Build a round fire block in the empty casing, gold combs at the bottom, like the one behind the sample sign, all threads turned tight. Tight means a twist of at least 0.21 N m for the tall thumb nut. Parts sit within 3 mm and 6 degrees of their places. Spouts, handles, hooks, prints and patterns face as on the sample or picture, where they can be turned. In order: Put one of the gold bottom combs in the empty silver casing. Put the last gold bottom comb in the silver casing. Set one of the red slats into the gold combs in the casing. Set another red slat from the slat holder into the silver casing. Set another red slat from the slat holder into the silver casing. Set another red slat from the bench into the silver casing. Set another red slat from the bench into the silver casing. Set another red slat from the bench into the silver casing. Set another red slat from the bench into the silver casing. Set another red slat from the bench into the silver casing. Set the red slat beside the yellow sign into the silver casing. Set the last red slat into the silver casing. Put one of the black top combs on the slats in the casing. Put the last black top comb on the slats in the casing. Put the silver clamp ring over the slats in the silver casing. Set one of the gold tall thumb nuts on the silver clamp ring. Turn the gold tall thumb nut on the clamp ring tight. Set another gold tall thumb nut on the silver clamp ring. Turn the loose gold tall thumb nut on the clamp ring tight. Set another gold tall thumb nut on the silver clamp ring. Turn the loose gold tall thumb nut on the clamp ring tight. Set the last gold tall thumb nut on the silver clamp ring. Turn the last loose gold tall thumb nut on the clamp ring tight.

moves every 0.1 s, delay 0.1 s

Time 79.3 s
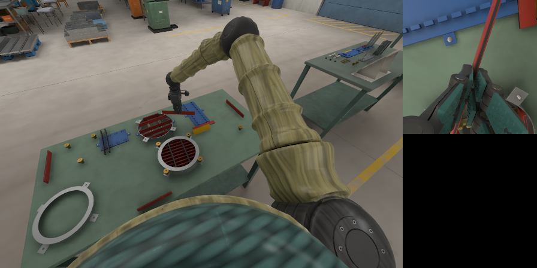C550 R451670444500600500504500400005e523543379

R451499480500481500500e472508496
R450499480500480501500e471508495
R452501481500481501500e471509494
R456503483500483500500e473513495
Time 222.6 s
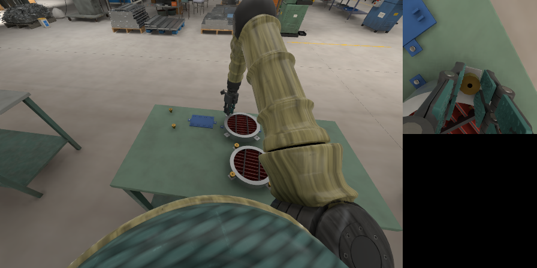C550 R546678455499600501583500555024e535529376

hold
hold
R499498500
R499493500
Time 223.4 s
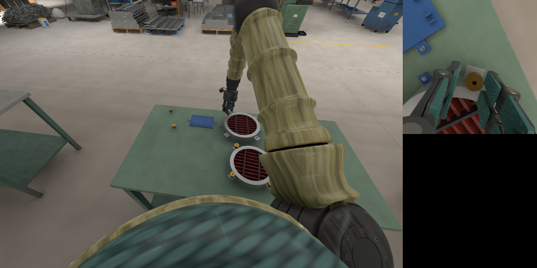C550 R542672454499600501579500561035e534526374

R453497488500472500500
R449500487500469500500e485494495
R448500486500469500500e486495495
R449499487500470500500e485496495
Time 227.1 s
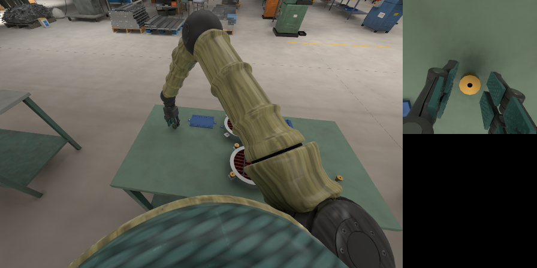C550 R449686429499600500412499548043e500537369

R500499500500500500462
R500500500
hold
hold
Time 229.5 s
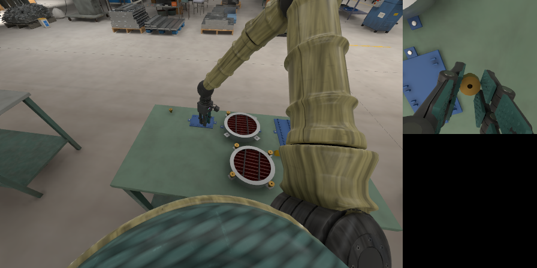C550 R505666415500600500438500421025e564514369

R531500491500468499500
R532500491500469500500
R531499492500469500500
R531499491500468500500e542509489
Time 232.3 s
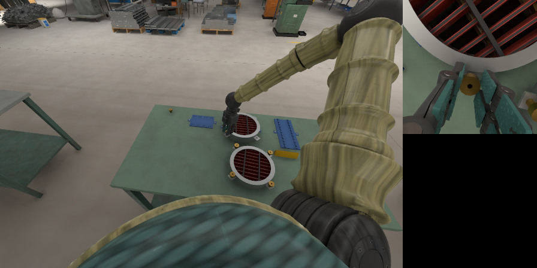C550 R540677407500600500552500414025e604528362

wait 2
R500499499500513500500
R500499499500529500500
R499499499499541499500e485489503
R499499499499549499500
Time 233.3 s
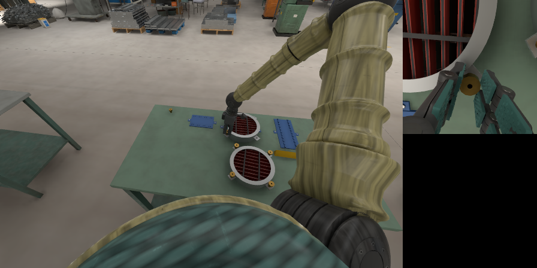C550 R540677407499600500456499410025e591520364

R499499499499554499500
R499499499499554499500
R499499499500554499500e463487502
R499499499500554499500
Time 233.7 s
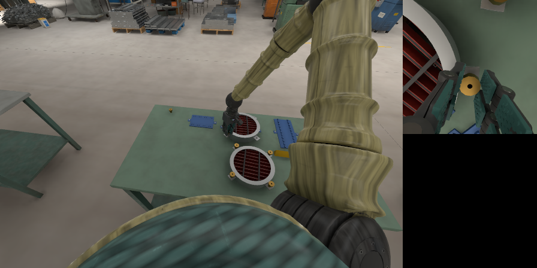C550 R540677407499600500402499482025e573512365

R499499499500553499500
R499499499500553499500
R499499499500554499500
R500499499500554499500
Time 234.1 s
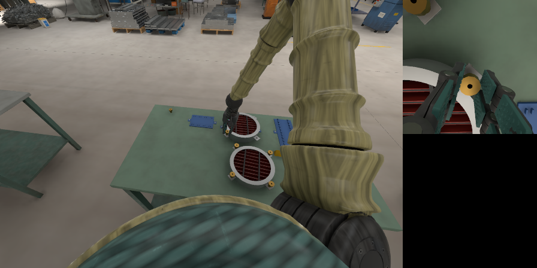C550 R540677407499600500414499551025e561509366

R500499499500553499500e472497500
R500499499499554499500
R500499499499553499500
R500499499499554499500
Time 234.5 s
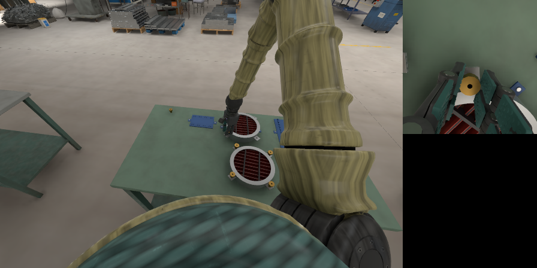C550 R540678407499600501490499599025e546507365

R499499499499553499500
R500499499499553499500
R500499498500554499500e472502498
R500499498500554499500
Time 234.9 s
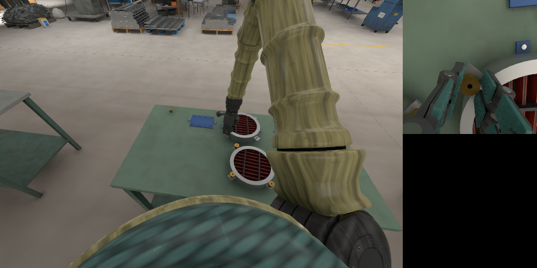C550 R540678407500600501558500582025e537507365

R500499498499554499500
R499499498499552499500
R499499498499545499500
R499499498499534500510e465508496
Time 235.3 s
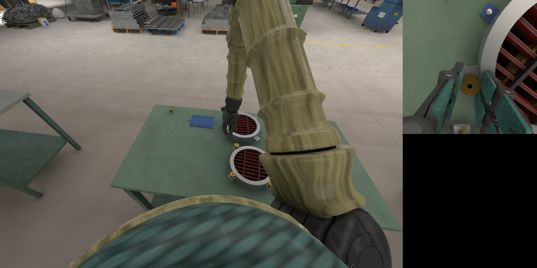C550 R540677407500600500599500513025e525508364

R499499498500519500500
hold
hold
R501501500499497500500
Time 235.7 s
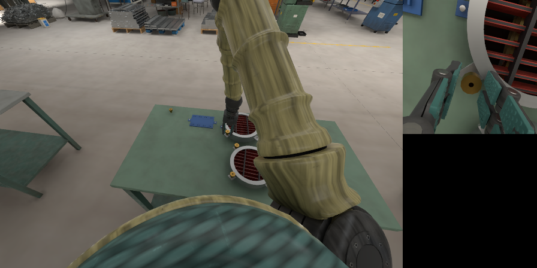C550 R540677407500600501598500480035e516510363

R500500500499486500500
R500499500500472500500
R500499499500459500500
R500500499500450500500
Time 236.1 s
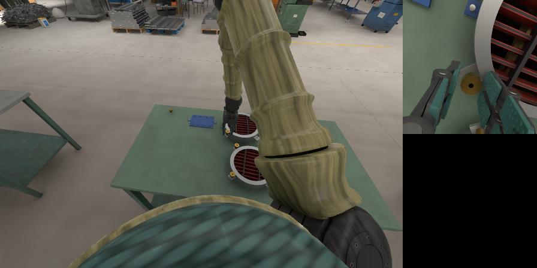C550 R540677407500600500600500503035e519510363

R500500500500446500500
R500500500500446501500
R500499500500447501500
R500499499500446501500
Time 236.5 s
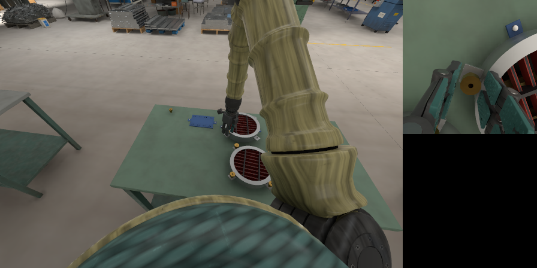C550 R540677407501600500568500573035e531508364

R500500500500446500500e529498502
R499500500500446500500
R500500500500446500500
R500500499500446501500
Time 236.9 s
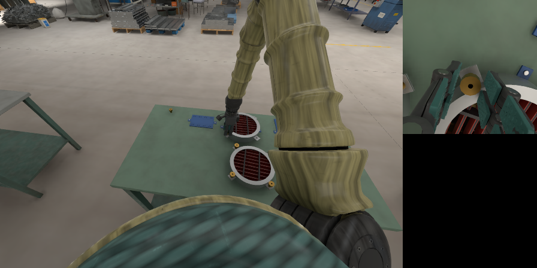C550 R540678407500600500482500598035e545507365

R500499499500447501500
R500499500500446500500
R500500500500447500500e529504500
R499500500500447500500
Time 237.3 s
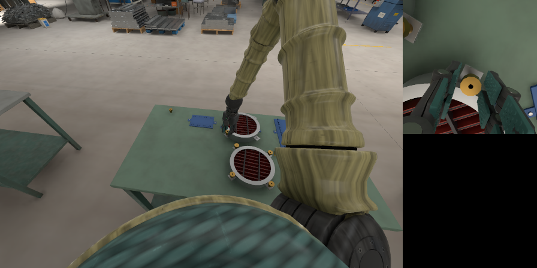C550 R540677407500600500415500553035e558508366

R500499499500446501500
R500499500500446501500
R500500500500447500500e537511499
R499500500500446500500
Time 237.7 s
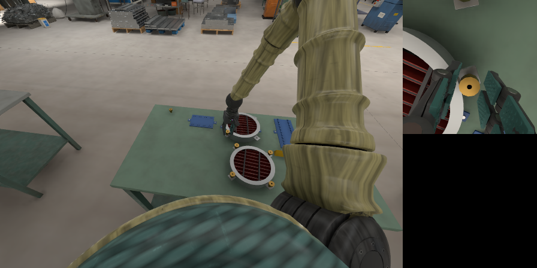C550 R540677407499600500401499484035e569510366

R500500500500446500500
R500499499500446500500
R500499499500447500500e537517497
R499500499500447501500
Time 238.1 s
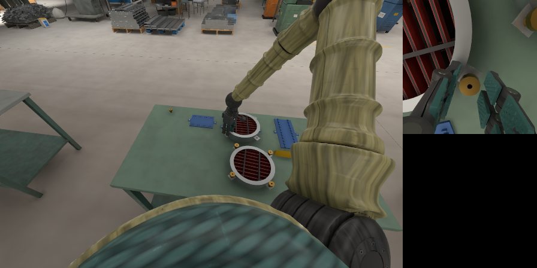C550 R540677407500600500445500416035e584516365

R500500500500447501500
R500500500500446500500e526517496
R499500499500446500500
R499500499500446500500e521516497
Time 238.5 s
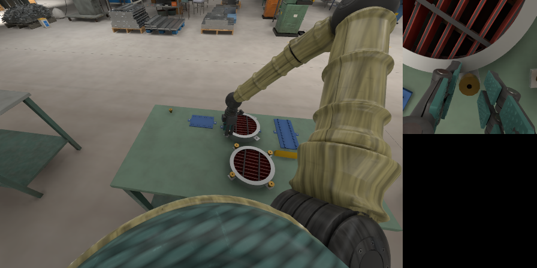C550 R540677407500600500534499406035e601526363

R500499500500447500500
R500500500500448500500e517514497
R499500499500448501500
R499500499500449500500e514512497
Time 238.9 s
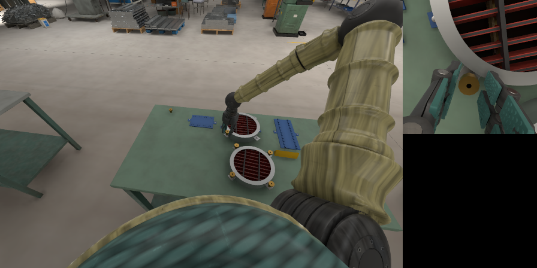C550 R540678407501600500591499459035e609532362

R499499500500455500500
R500500499499464500500
R499499500500478500500
R500499500500492500500
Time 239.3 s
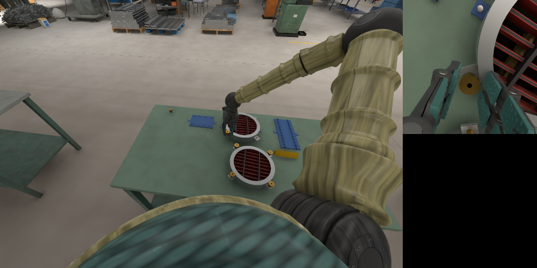C550 R540678407501600500598499520035e611535361

hold
R500500499500500500487
R499500499
hold
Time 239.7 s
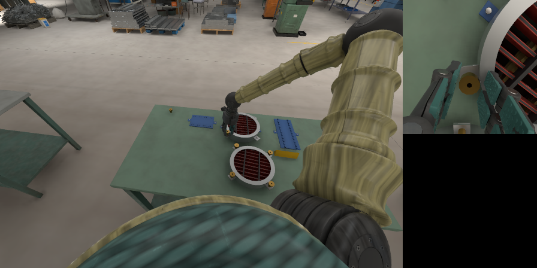C550 R540677407501600500597499523034e611535361

hold
hold
R500499500500500500496
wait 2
R500499500500514500500e499499500
R500499500500529500500
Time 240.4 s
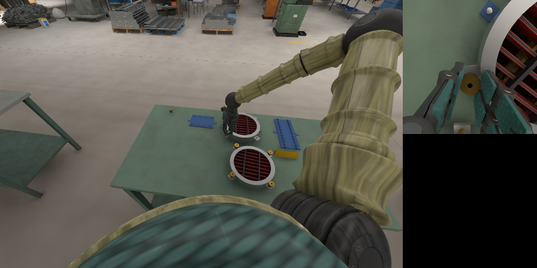C550 R540677407500600500598500520025e611535361

R500499500500541500500e492493502
R500499500501548499500e490491502
R500500499501551499500
R500499499500552499500
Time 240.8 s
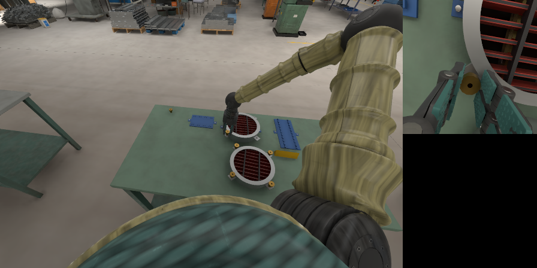C550 R540677407500600500594500467025e609532362

R500499499500553499500e482487504
R500499499500554499500
R500499499500555499500
R500499499500554499500e476484504
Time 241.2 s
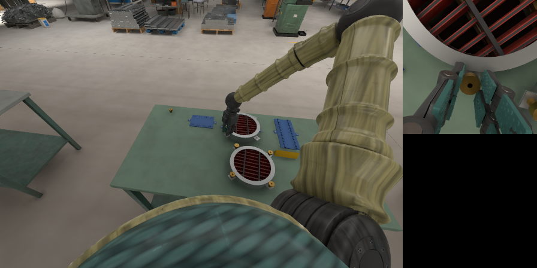C550 R540678407499600500532500405025e599524363

R500499499500555499500
R500499499499555500500
R500499499499555499500
R500499498500554499500e463483503
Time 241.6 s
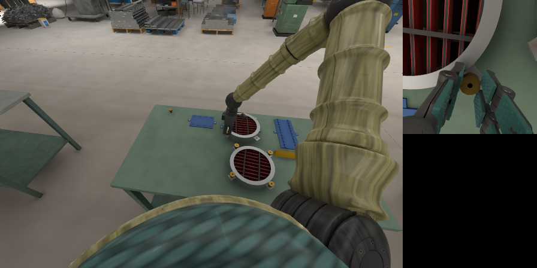C550 R540678407499600500452499412025e587518365

R500499498500554499500
R500499498500554499500
R500499498499554499500
R499499498499555499500e464490502
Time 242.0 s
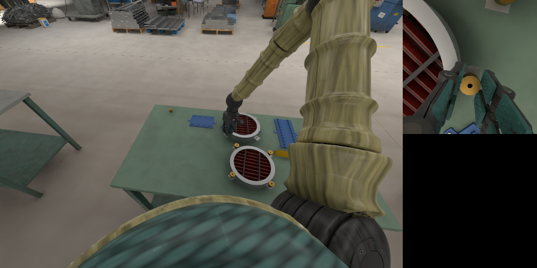C550 R540678407499600500403499476025e570511365

R499499498499554499500
R500499498500554499500
R499499498500555499500
R499499498499555499500
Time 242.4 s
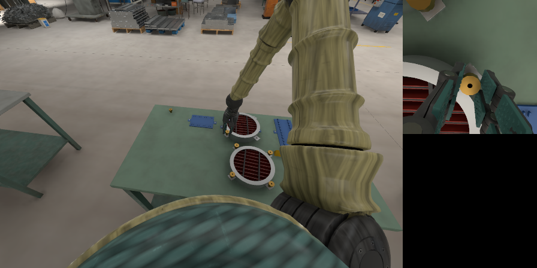C550 R540678407499600501411499546025e560509366

R499499498499554499500e472498500
R499499498500554499500
R499499498500554499500
R499499499499554500500
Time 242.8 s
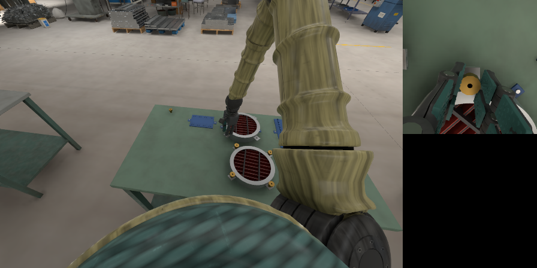C550 R540678407500600501485499599025e544507365

R499499499499554500500
R499499498500554499500
R499499499500554499500e472502498
R499499499500554499500
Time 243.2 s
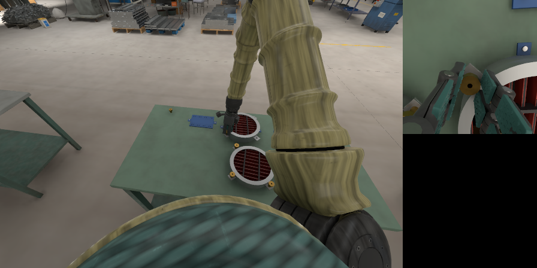C550 R540678407500600501554500584025e535507365

R499499499500554499500
R499499499500553499500
R499499499500547499500e472506497
R499499499500537499510e474506497
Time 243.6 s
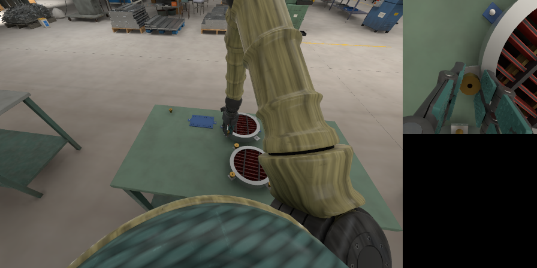C550 R540678407500600500600500509025e521510363

R499499499500522500500e478504497
hold
hold
hold
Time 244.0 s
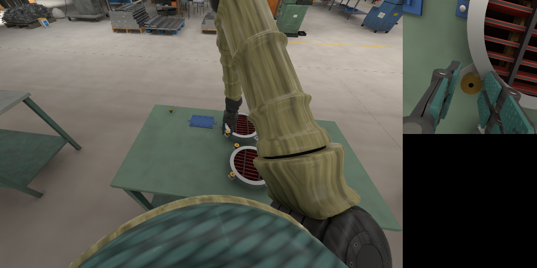C550 R540677407500600500598500481035e516511363

R501500500500489500500
R500500499500475500500
R500500499500461500500
R500500500500451500500
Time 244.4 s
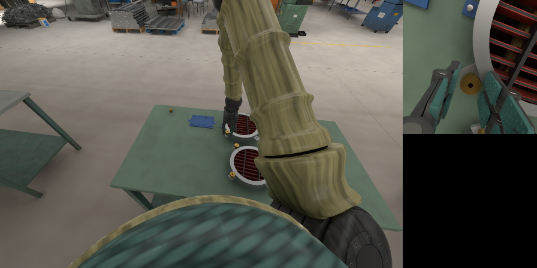C550 R540678407500600500600500499035e519510363

R500499500500447500500
R500499500500446500500e531495502
R500500499500446500500
R500500500500446501500
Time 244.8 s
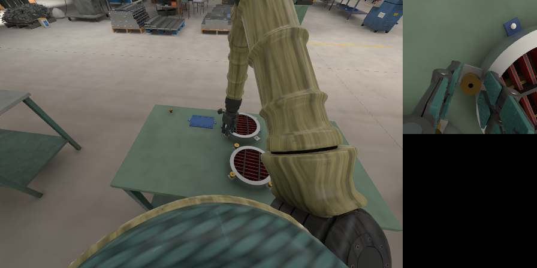C550 R540678407501600500564499577035e534507365

R500499500500446501500
R499499500500446500500
R500500499500447500500
R499500499500447500500e529501501
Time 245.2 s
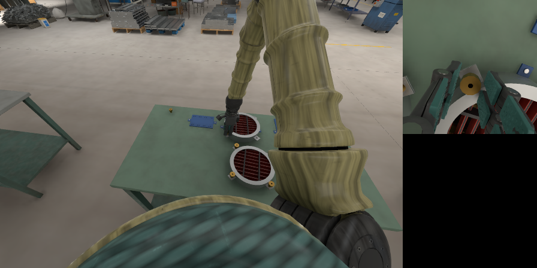C550 R540678407500600501486499599035e545507365

R500499500500446500500
R500499500500446500500
R500500500500446500500
R499500500500446500500
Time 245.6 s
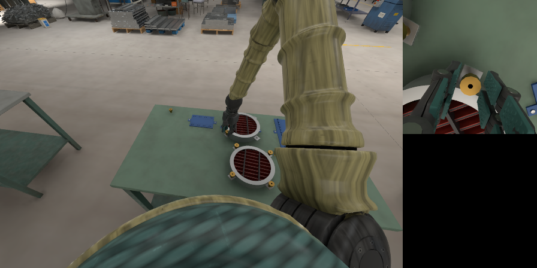C550 R540677407500600501424499565035e554508366

R500500499500446500500
R500500499500447501500e538509499
R500500500499447501500
R501499500500447500500
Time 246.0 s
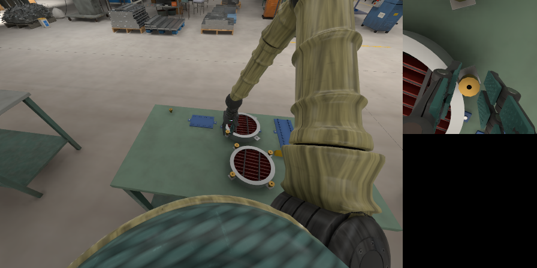C550 R540678407499600500401499488035e568510366

R500499500500446500500e538513498
R498499499500446500500
R500500500500446500500e537518497
R500500500500446501500
